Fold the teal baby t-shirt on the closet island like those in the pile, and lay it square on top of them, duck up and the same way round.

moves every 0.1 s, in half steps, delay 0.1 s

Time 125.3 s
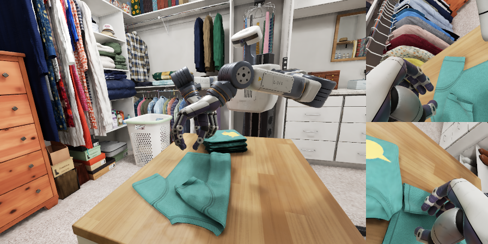C512 R516545394487599498584510447028t515525624i521568625m504568625r487569622l472571609e501498486 L502539350487595473599513497019t516469623i521436625m504434625r488433622l472431609e607510388

R513524493506492503500 L547494480504500496500
R514528492 L546494482506500495500t499507502
R516532493501498501500e512510489 L547492483
R514536495e507512493 L549494482504502496500
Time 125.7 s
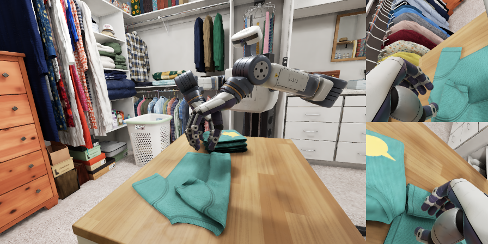C512 R518550392485599500586513451028t515525624i521568625m504568625r487569622l472571609e506499482 L511538346490597476599510497023t515472624i521434626m504434626r488433622l472431609e613510386

R513536493e509512492 L550494483504502496500
R510536496 L551494487506502495500e537494493
R504534496 L550492489504500496500
R501530499 L553492492504500496500
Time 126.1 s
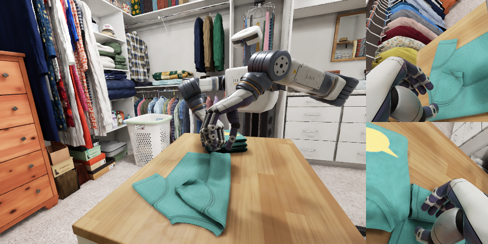C512 R520557391484599501586514452028t515525624i521568625m504568625r487569622l472571609e508502481 L521537343492597479600507496023t515472624i521434626m504434626r488433622l472431609e620509384

R501530501 L553494494504500496500
R500524500 L554492493504500496500
R501520499 L554494496504502496500
R504512499 L554494499504502496500
